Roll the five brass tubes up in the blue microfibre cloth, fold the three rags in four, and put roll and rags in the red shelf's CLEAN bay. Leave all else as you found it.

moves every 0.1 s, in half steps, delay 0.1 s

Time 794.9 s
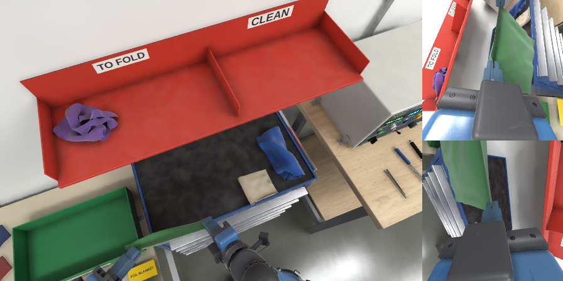C564 R497685275449562560476423559002e571714226 L451685256554527580517589458002e478717186

R509524493494500497500 L504524496
R506528497496502496500 L502528498
R504530500496502496500 L500532500
R502530500494500497500 L498532502
R502528504494500497500 L497528506
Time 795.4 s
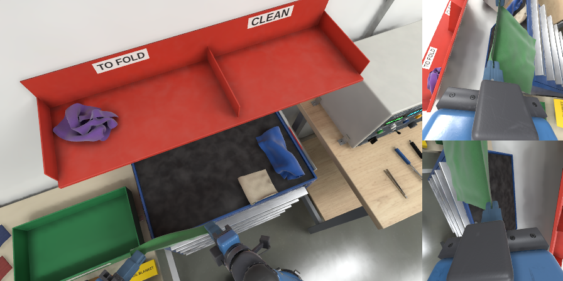C564 R498693273451566557474426562002e575716225 L452693254554527580517590459002e483720184

R497522516496500498500 L494520519
R493514529496500498500 L489516531
R487510537496502498500 L483512540
R486510541496502498500 L482512542
R486514541 L482516542
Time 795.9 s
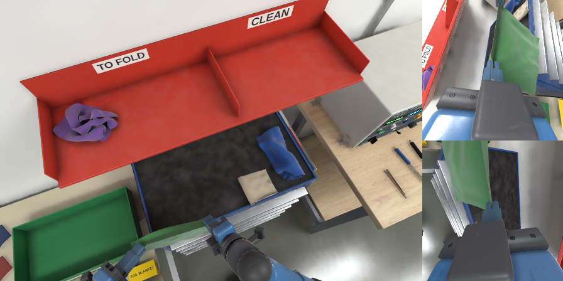C564 R496698279452569554473429566002e575716227 L449697260554527580517590459002e483720185

R487516539 L482518542
R489520539500500500500 L484522542
R487524539 L483526540
R487526539 L483528540
R487528537 L484528542
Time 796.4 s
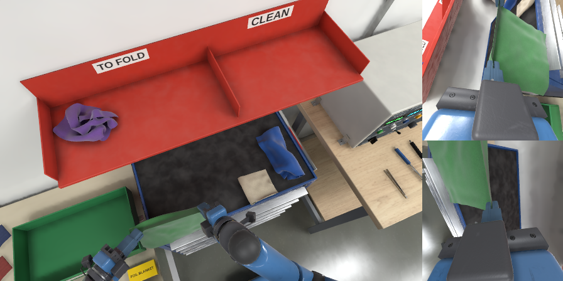C564 R491703290452570553473430566002e574715232 L445703271554526580517590459002e480718190

R489526537 L483528540
R489526535 L485528537
R489526535 L487528535
R491524535 L485526535
R491524533 L485528535
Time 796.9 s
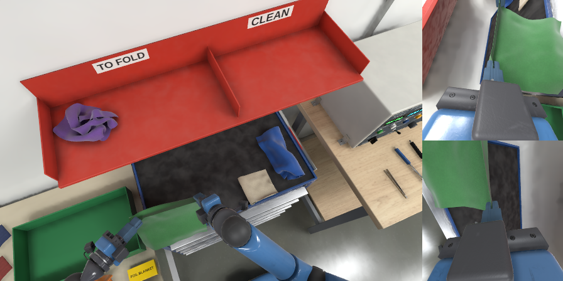C564 R487711299452569553473430566002e574714235 L441711280554526580517590459002e477715194

R489526535 L485528535
R489526535 L485528535
R491524531 L487526533
R493520529 L489522531
R495518529 L489522529
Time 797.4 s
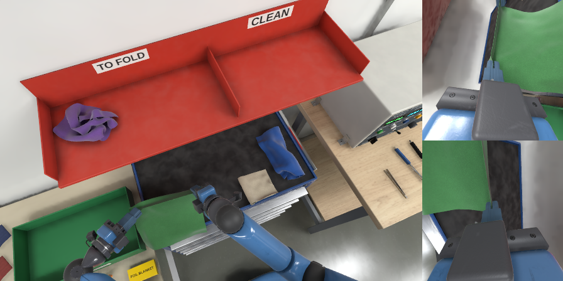C564 R484718308452570553473430566002e574712238 L438718289554526580517590459002e473711199

R494518527 L488520527
R492518527 L490520527
R492518527 L489522529
R494516527 L488522527
R496514522 L490516523
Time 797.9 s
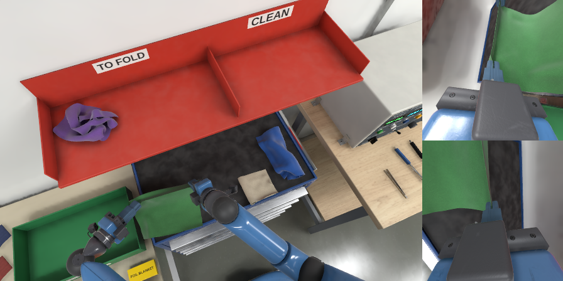C564 R481723315452569553473430566002e572710242 L435723296554526580517590459002e470706204

R497512516 L493514517
R501506510 L497508510
R502500504
hold
hold
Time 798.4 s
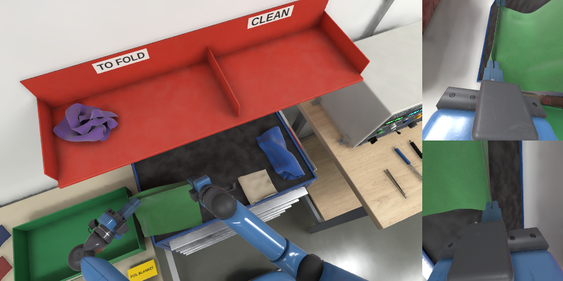C564 R480725317452569554473430566002e571709243 L434725298554526580517590459002e467704206

hold
R508488495 L504494496
R511476487 L507482487498498500500
R516466476 L512470479496498500500
R520458472502500500500 L516462473496498500500
R521454470 L517460470496498498500
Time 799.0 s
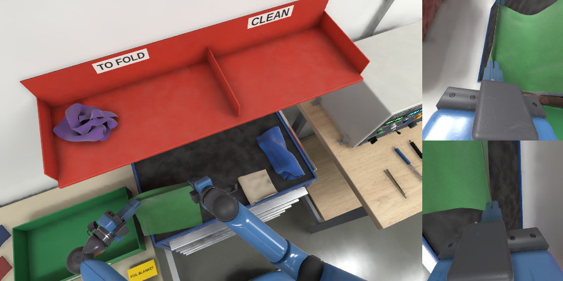C564 R481721314452569554473430566002e572710242 L435721296554527580517589458002e470707204

R521454470502502500500 L517458470496500498500
R520456472 L515458471496500498500
R518456472502500498500 L514460473494498499500
R518456472504500498500 L514460473
R516456473 L512460473
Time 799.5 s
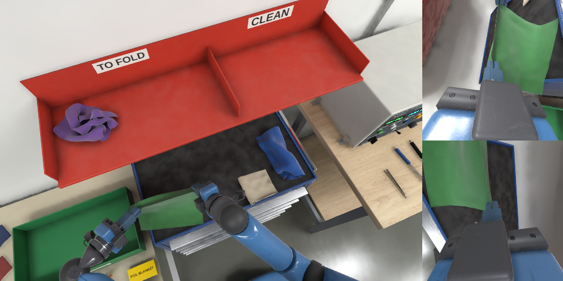C564 R486709306451568555473429565002e573711239 L440709287554530579519587454002e474711199

R516456473502502500500 L512458473
R516456473502502502500 L512456473
R514456475502500502500 L510458475
R514458475502500500500 L510460475
R514460473 L510462473
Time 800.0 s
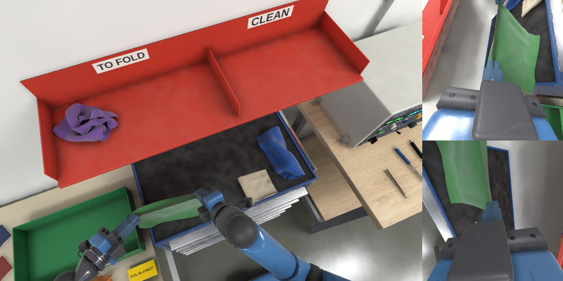C564 R489697298450566556474427563002e571711237 L443698279554530579519587454002e474713196

R516462473504502500500 L512466473
R515470471 L512472473
R515476469502500500500 L511476471
R515478471502500500500 L513480469
R517480470504502500500 L511482471
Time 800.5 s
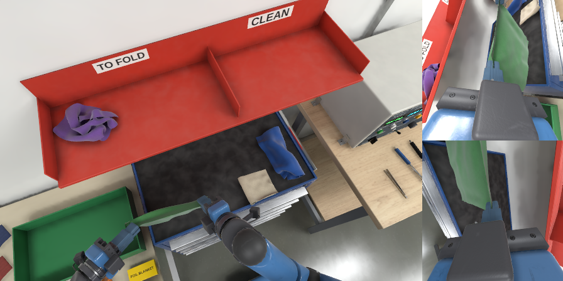C564 R493688290450565558475425561002e569711234 L446689271554530579519587454002e475714193

R515482471 L512482473
R515484471502500500500 L512486473
R514492475 L510492475
R512500479 L508498479
R510502481 L507504483
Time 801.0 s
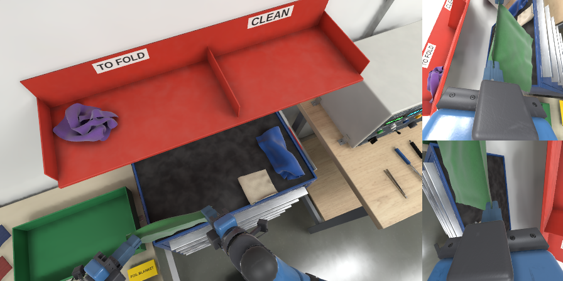C564 R496684282450563559475424560002e569712230 L450685263554530579519587454002e476716190

R511504483 L507506483
R511506483 L507506483
R510506481 L507506483
R511506483 L507508485
R509510487 L505512488
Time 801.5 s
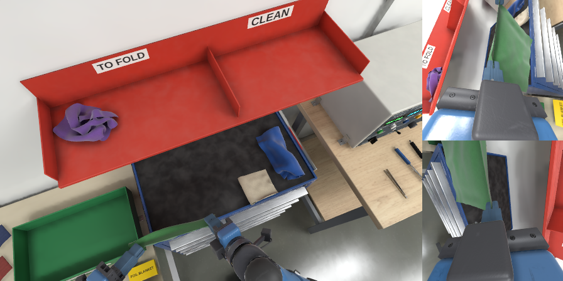C564 R498686276450563559475424560002e571714227 L452686257554530579519587454002e479718187

R507516491498502498500 L503518492
R505520493496502498500 L501520494
R504514498 L500514498
hold
hold
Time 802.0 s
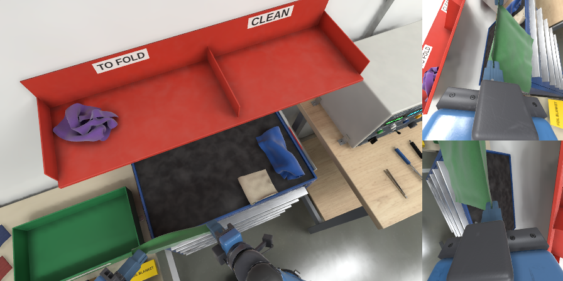C564 R499689274450564558475425561002e574716225 L453690254554530579519587454002e482720185

hold
hold
hold
R504510500498500498500 L498510502
R504520498496500498500 L500522500
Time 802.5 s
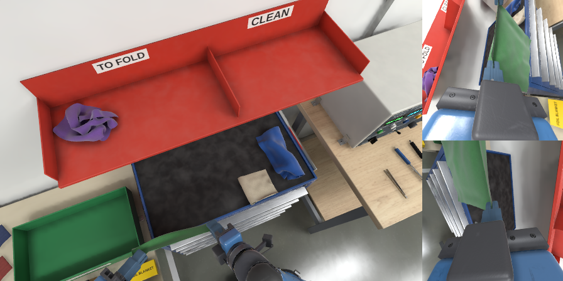C564 R499690274450564558475425561002e574716225 L453690254554530578519587454002e482720185

R504524500496500498500 L500526498
R502524502496500496500 L500524500
R499520510496500496500 L497520508
R494516523496502498500 L491518517
R489512533496502498500 L488514527
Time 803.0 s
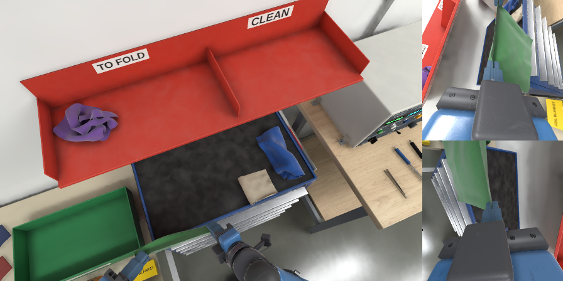C564 R499696274451568555473428564002e576717225 L454696254554530579519587454002e485721184

R487510537496500498500 L485512533
R488512541498500498500 L485512535
R488514541498500498500 L487516535
R487518539 L487520533
R487522537 L487522531
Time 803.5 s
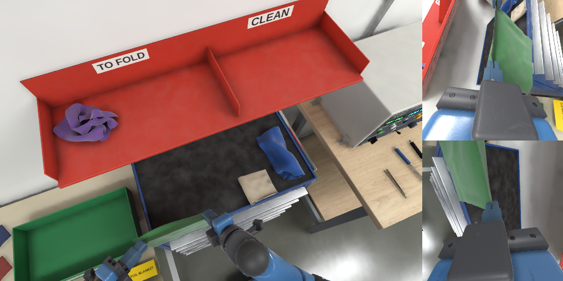C564 R495699284452570553472431567002e575715230 L450700262554530578519587454002e483720187

R487524537 L487526531
R487524537 L487528531
R489526539 L487528531
R489526537 L489528531
R489526535 L489526531
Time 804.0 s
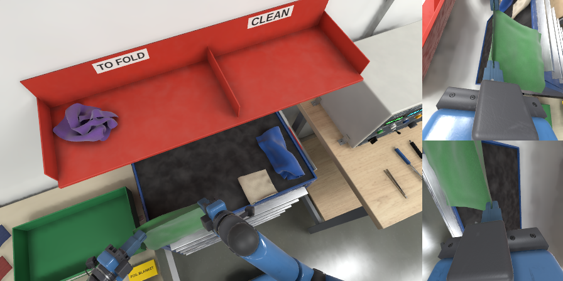C564 R491706294452570553472431567002e575714234 L447707270554530578519587454002e481718190

R489524535 L489526529
R491524535 L489528529
R491524535 L487528531
R489526533 L487528531
R491526533 L489526529
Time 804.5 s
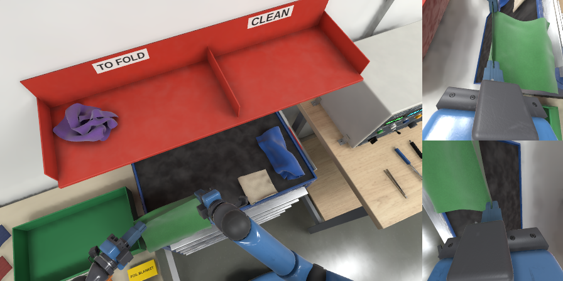C564 R488713303452570553472431567002e575713237 L444714277554530578519587454002e479717193

R493522531 L490526525
R493520529 L490524525
R492518527 L490522525
R494518527 L490520523
R494520527 L490520523
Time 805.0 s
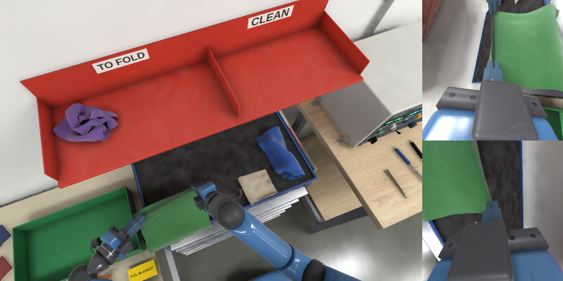C564 R484720310452570553472431567002e574711240 L441721284554530579519587454002e477714196

R494520527 L490522523
R496514522 L492518519
R497510516 L495514514
R501506510 L497508508
hold
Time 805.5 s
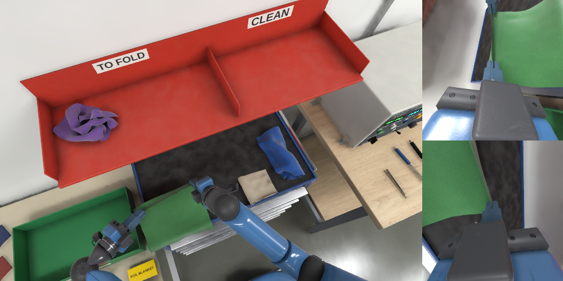C564 R482725316452570553472431567002e573710243 L439725289554530579519587454002e474712199

R504498502
hold
hold
hold
hold
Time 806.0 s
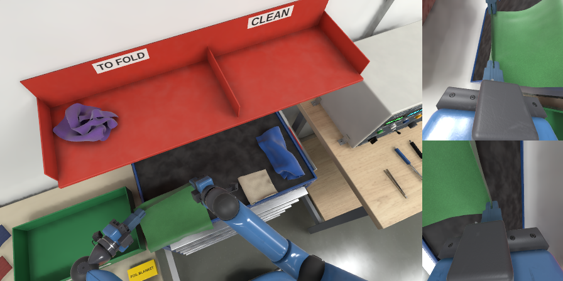C564 R482725316452570553472431567002e573710243 L439725289554530579519587454002e474711199

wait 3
R504504502 L498504504500500500500
R506510499 L498508504500502500500
R509510491 L498506500500504500500
R510506481500502500500 L501502492502504500500
R513500471 L504498482
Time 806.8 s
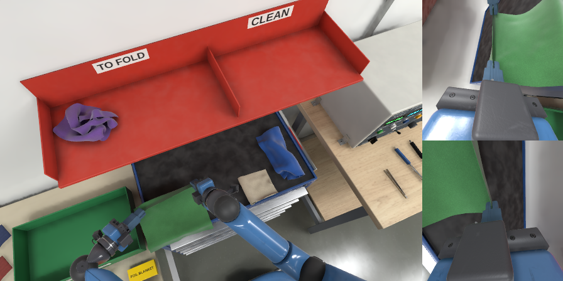C564 R483727315452570553472431567002e574711242 L439726289557529577519587454002e473710200

R517494464 L508494473502498502500
R519494460 L511494469504498504500
R521498460502502500500 L511500469
R519504460504502500500 L509508469504500502500
R519512460504500500500 L509514469504500502500
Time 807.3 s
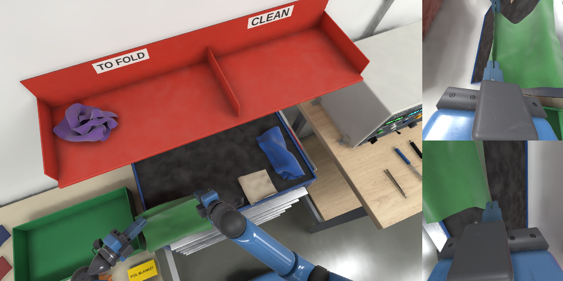C564 R487726304452569554474430566002e578715236 L441725281556527578517589457002e477714196

R519516460504500500500 L509518467504498502500
R519516462504502500500 L509518469504498504500
R517520466504502500500 L509520471504498504500
R515524471 L508524473504498504500
R515524471504500502500 L508526475506498503500
